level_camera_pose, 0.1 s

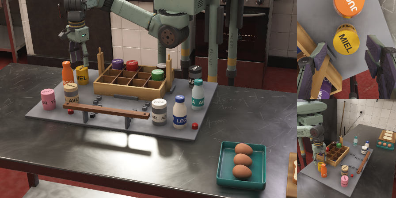R -304 742 1760, 0 100 0, -67 0 74, 64. Base. Camera 1738, -1 47 88, 100 3 0
R424686690500600500433500574064 B500500500

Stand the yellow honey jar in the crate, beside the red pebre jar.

R424688690500600500433500574064
